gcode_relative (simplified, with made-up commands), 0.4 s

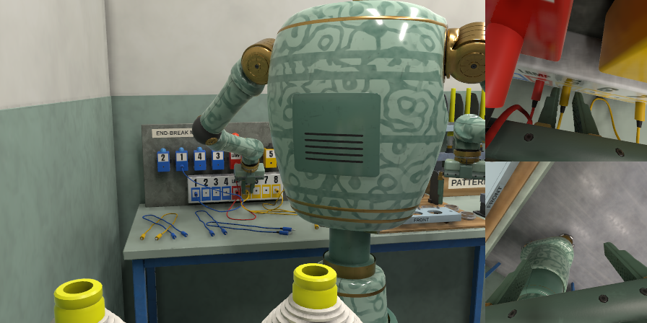R 362 -242 133, 0 0 -100, 0 -100 0, 110. L 490 518 69, 43 30 -85, 57 -82 0, 21. Base. Camera -1039 -240 470, 88 45 -17, 45 -89 -1

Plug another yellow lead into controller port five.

T2 G91 G1 X-2.8 Y-1.6 Z6.2
